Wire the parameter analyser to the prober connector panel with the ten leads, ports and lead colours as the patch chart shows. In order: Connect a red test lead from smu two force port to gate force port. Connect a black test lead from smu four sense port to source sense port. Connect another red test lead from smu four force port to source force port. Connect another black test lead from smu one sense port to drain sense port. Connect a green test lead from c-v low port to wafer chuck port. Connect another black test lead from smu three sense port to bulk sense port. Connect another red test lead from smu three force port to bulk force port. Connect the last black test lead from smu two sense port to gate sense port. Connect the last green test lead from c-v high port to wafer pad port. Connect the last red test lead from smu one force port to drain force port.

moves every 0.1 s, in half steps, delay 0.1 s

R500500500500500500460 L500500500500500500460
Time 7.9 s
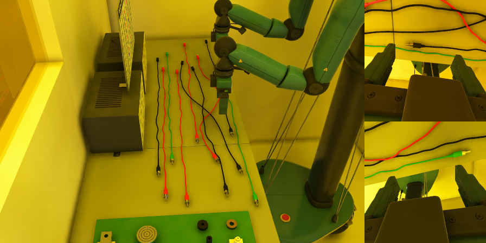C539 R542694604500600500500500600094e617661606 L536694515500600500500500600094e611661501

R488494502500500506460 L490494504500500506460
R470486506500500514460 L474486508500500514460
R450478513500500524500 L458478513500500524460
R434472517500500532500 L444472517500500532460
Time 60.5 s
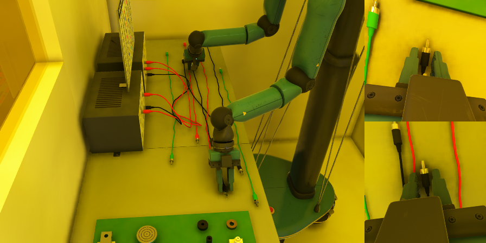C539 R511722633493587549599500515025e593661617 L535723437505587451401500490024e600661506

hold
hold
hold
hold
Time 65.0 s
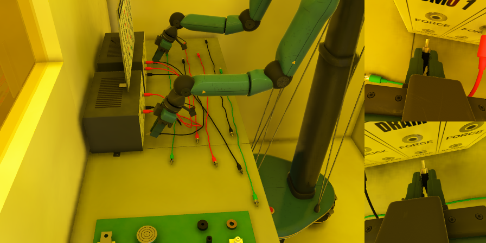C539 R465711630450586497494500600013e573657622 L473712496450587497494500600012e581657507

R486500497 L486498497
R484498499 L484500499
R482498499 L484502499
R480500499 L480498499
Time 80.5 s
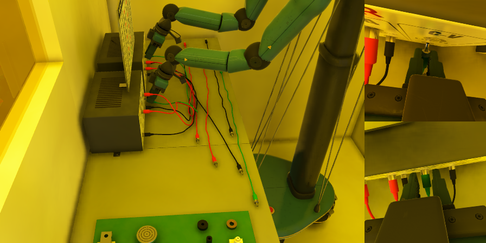C539 R458696615450587497493500600025e567655618 L465714551453588497494500600013e566650526

R498500500 L508498500
L508496498
L502496500
L496498500
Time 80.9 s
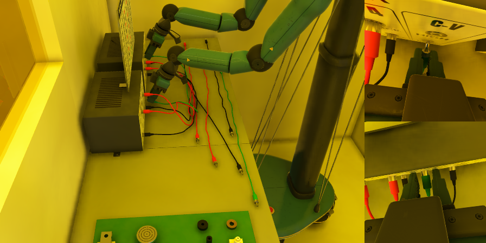C539 R458697615450587497493500600025e566654618 L466713551450587497494500600013e569651525

L492498500
L490500499
L490500499
L486500499500500502500
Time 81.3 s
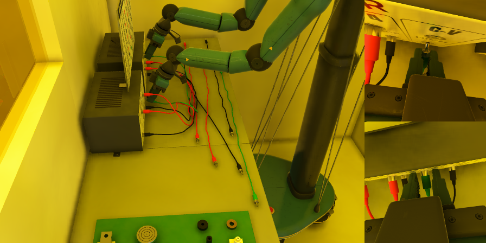C539 R458696615450587497493500600025e566654618 L465713551451587497494500600013e568651525

L484500499
hold
hold
L496500500
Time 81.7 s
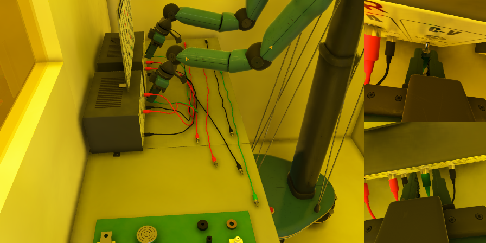C539 R459696615450587497493500600025e567654618 L465713551451587497494500600013e567650526

L506500500
L510498501
L508496500
L502496500
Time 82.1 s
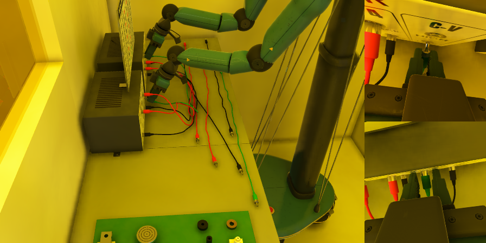C539 R458697615451587497493500600025e567655618 L465713551450587497494500600013e569651525

L496498500
L492500500
L490500499
L488498497
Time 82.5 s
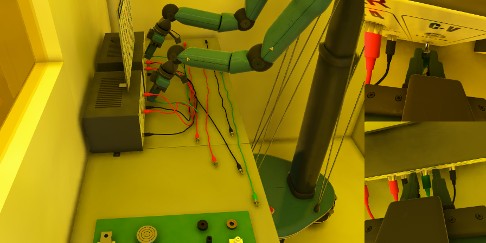C539 R458697615450587497493500600025e566654618 L465712551450587497494500600013e569651525

L486498497
L484498497
hold
hold
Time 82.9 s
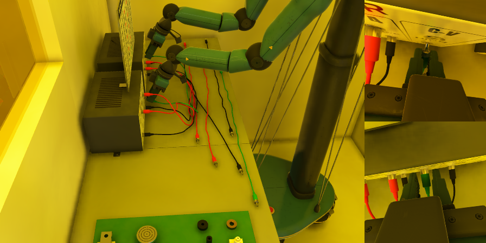C539 R459696615450587497493500600025e567654618 L465713551451587497494500600013e567650526

L498498500
L508500500
L510504501
L506506500
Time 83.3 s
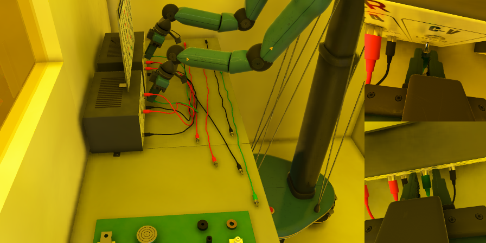C539 R458697615450587497493500600025e567655618 L465713551450587497494500600013e569651525

L500502500
L496500500
L492500500
L490500499
